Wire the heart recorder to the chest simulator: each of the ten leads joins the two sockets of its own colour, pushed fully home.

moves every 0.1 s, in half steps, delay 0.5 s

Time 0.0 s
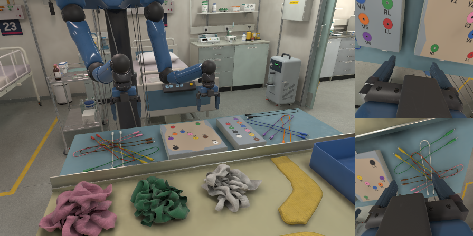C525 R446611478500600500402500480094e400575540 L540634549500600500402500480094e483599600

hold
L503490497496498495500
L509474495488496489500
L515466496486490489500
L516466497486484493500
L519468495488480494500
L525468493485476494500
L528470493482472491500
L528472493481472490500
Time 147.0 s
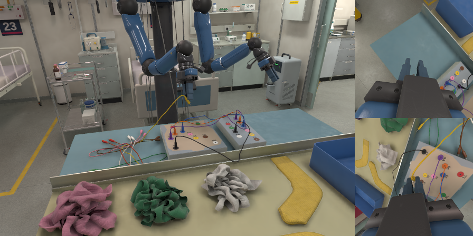C525 R513602497503589455429534562010e463581578 L635601564549580465441501419021e549592626

R507574502489478524500
R503570500491478523500
R500556500492480519500
R500540500494486515500
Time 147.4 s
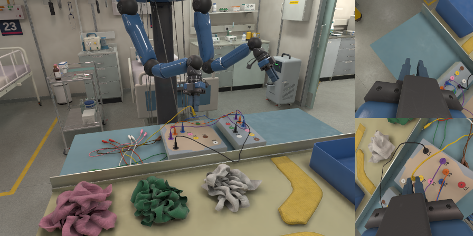C525 R519616500496586449415523547010e464582583 L635601564549580465441501419021e549592626

R500522500
hold
hold
R498498501500500500500
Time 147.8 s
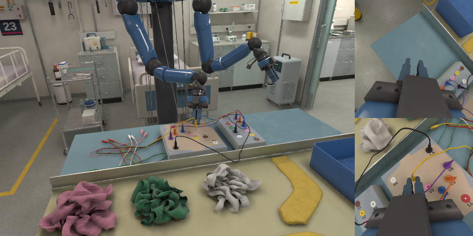C525 R521635500488579440404506527010e466582585 L635601564549580465441501419021e549592626

R498500501
R498508501
R498516501
R500516500
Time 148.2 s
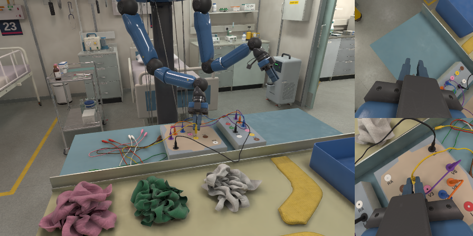C525 R521640500487577437402500521010e467582586 L635601564549580465441501419021e549592626

R502514499
R500514500
R498514501
hold
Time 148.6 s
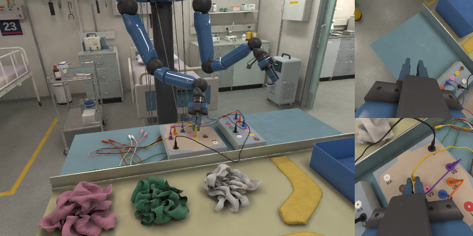C525 R521642500487577437402500521010e467582586 L635601564549580465441500419021e549592626

hold
hold
R498512501503500500500
R498520501504500502500
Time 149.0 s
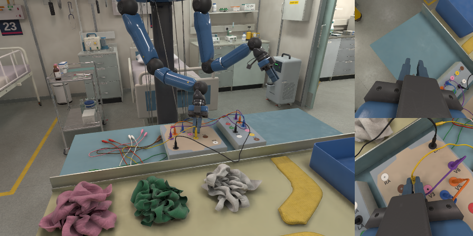C525 R521645500487577437402500521010e467581585 L635601564549580465441500419021e549592626

R497520503506500501500
R497522503 L499500498
R497524503506500501500
R495520504507500502500
